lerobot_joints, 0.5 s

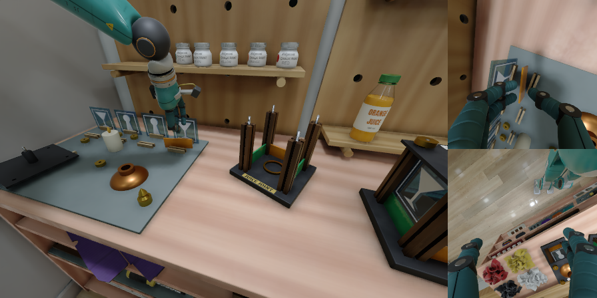R joints 112 108 -75 133 121 -97 -39, 270 -327 386, 0 0 -100, 0 100 0, 126, tips 0 -75 146, 12 74 147, -12 74 147. L joints 69 96 -90 113 -118 54 -88, 408 498 110, 27 26 -93, -67 -64 -37, 17, tips 0 18 145, 12 -16 147, -12 -16 147. Torso joints 481. Base. Head 45 32. Camera 171 63 318, 60 60 -53, 71 -71 0
{"right_j1.pos": 111.6, "right_j2.pos": 108.1, "right_j3.pos": -75.3, "right_j4.pos": 132.9, "right_j5.pos": 121.3, "right_j6.pos": -97.3, "right_j7.pos": -39.2, "right_grip.pos": 100, "right_thumb_x.pos": 0.0, "right_thumb_y.pos": -74.9, "right_thumb_z.pos": 145.6, "right_index_x.pos": 11.5, "right_index_y.pos": 73.6, "right_index_z.pos": 146.7, "right_middle_x.pos": -11.5, "right_middle_y.pos": 73.6, "right_middle_z.pos": 146.7, "left_j1.pos": 69.4, "left_j2.pos": 96.1, "left_j3.pos": -90.2, "left_j4.pos": 112.8, "left_j5.pos": -117.8, "left_j6.pos": 53.8, "left_j7.pos": -88.5, "left_grip.pos": 13, "left_thumb_x.pos": 0.0, "left_thumb_y.pos": 17.7, "left_thumb_z.pos": 145.4, "left_index_x.pos": 11.5, "left_index_y.pos": -16.2, "left_index_z.pos": 147.1, "left_middle_x.pos": -11.5, "left_middle_y.pos": -16.2, "left_middle_z.pos": 146.8, "t1.pos": 481.3, "forward.pos": 0.0, "left.pos": 0.0, "turn_left.pos": 0.0, "pan.pos": 45.0, "tilt.pos": 32.0}

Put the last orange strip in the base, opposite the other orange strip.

{"right_j1.pos": 111.6, "right_j2.pos": 108.1, "right_j3.pos": -75.2, "right_j4.pos": 133.0, "right_j5.pos": 121.4, "right_j6.pos": -97.4, "right_j7.pos": -39.2, "right_grip.pos": 100, "right_thumb_x.pos": 0.0, "right_thumb_y.pos": -74.9, "right_thumb_z.pos": 145.6, "right_index_x.pos": 11.5, "right_index_y.pos": 73.6, "right_index_z.pos": 146.8, "right_middle_x.pos": -11.5, "right_middle_y.pos": 73.6, "right_middle_z.pos": 146.8, "left_j1.pos": 64.4, "left_j2.pos": 95.5, "left_j3.pos": -92.0, "left_j4.pos": 109.3, "left_j5.pos": -124.4, "left_j6.pos": 46.5, "left_j7.pos": -88.4, "left_grip.pos": 13, "left_thumb_x.pos": 0.0, "left_thumb_y.pos": 16.9, "left_thumb_z.pos": 146.0, "left_index_x.pos": 11.5, "left_index_y.pos": -15.4, "left_index_z.pos": 147.0, "left_middle_x.pos": -11.5, "left_middle_y.pos": -15.4, "left_middle_z.pos": 146.8, "t1.pos": 481.3, "forward.pos": -0.1, "left.pos": 0.1, "turn_left.pos": 0.0, "pan.pos": 44.8, "tilt.pos": 32.0}
